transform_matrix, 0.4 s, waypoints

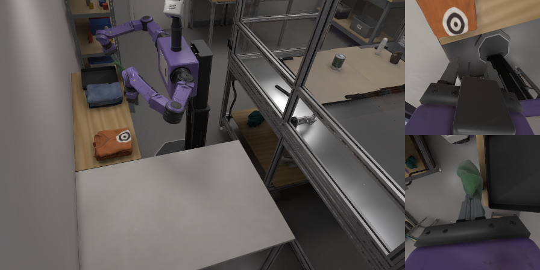R 377 -494 149, -34 0 -94, 94 0 -34, 4. L 352 205 250, 0 0 -100, -43 -90 0, 59. Base. Camera 481 1527 1329, -28 -65 -70, -94 33 7
right matrix: 0.003 0.939 -0.343 0.377 1.000 -0.003 -0.002 -0.494 -0.003 -0.343 -0.939 0.149; gripper: 0.004
left matrix: 0.904 -0.428 0.004 0.352 -0.428 -0.904 0.000 0.205 0.003 -0.002 -1.000 0.250; gripper: 0.059
base: 0.000 0.000 0.000

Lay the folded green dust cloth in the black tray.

right matrix: 0.009 0.967 -0.255 0.520 1.000 -0.008 0.003 -0.495 0.000 -0.255 -0.967 0.077; gripper: 0.000
left matrix: 0.904 -0.428 0.004 0.352 -0.428 -0.904 0.000 0.205 0.004 -0.002 -1.000 0.250
